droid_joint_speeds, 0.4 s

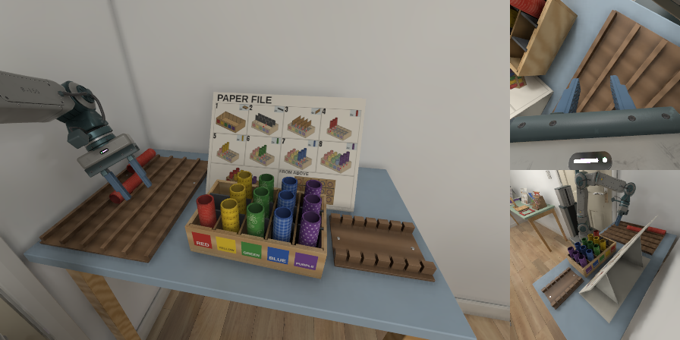R joints -50 8 -25 102 -23 87 -14, 430 85 96, -4 -50 -87, -69 64 -34, 44. Torso joints 231. Camera 95 -320 427, 80 26 -54, 30 -95 -1

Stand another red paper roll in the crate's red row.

[-0.04, -0.23, 0.05, 0.22, 0.40, -0.83, 0.99, 0.60, 0.000]
